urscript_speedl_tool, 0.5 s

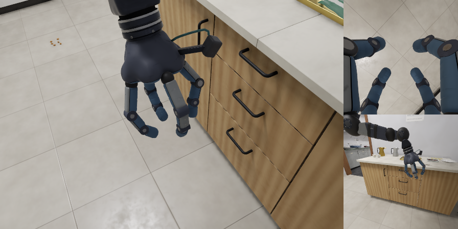R -24 352 281, 20 92 -35, -86 0 -51, 59, tips 0 -41 146, 35 0 146, 0 35 146, -35 0 146. Base. Camera 1204, -5 77 64, 100 6 0

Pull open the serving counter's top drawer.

speedl(in_tool([-0.041, -0.092, -0.018, 0.22, 0.23, -1.00]), a=5)
rq_move(183)
set_thumb([0.000, 0.017, -0.002])
set_index([-0.016, 0.000, -0.004])
set_middle([0.000, -0.016, -0.004])
set_ring([0.016, 0.000, -0.004])
set_base([0.000, 0.000, 0.000])
